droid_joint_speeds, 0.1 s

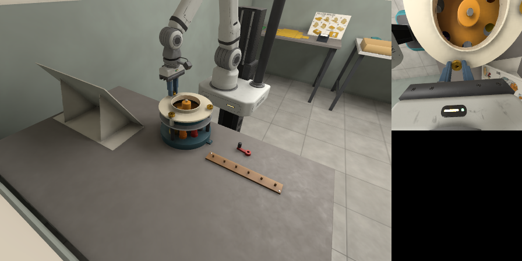R joints 11 8 130 0 41 -102, 421 -67 168, 0 0 -100, 100 2 0, 24. Torso joints 485. Base. Camera 993 458 578, -64 -44 -63, -59 80 5

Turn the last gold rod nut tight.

[0.03, -0.01, 0.01, 0.07, -0.02, 2.01, 1.00, 0.000, 0.000, 0.000, 0.00]
